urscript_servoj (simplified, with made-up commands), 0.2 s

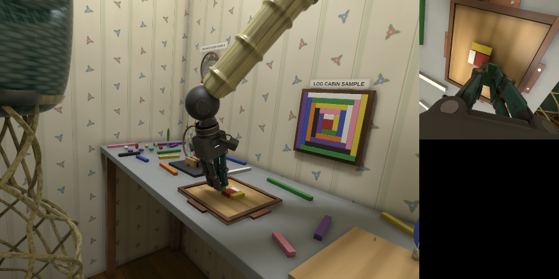R joints 111 39 9 138 -161 -51 55, 452 -316 55, 32 -9 -94, -90 29 -33, 15. Torso joints 777. Camera -91 -620 289, 83 52 -18, 54 -84 8
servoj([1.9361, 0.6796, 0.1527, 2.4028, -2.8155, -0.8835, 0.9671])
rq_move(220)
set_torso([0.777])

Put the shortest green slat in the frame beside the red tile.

servoj([1.9525, 0.7621, 0.1241, 2.4032, -2.8322, -0.8806, 0.8925])
rq_move(255)
